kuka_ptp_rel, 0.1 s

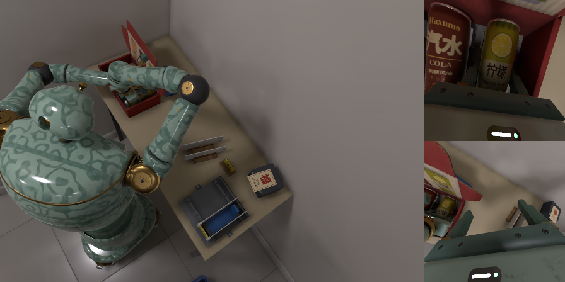R joints 140 18 -114 120 -127 117 52, 447 -146 274, 47 -48 -74, -13 -87 48, 100. L joints 79 19 -88 97 -147 83 16, 505 -9 25, 28 -24 -93, -65 -76 0, 58. Torso joints 312. Base. Camera -179 -397 1250, 43 -1 -90, 27 -95 14

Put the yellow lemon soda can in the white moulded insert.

L: PTP_REL {A1 -0.07, A2 0.08, A3 0.02, A4 0.13, A5 -0.12, A6 -0.11, A7 0.12}
L: GRIP(72.7)
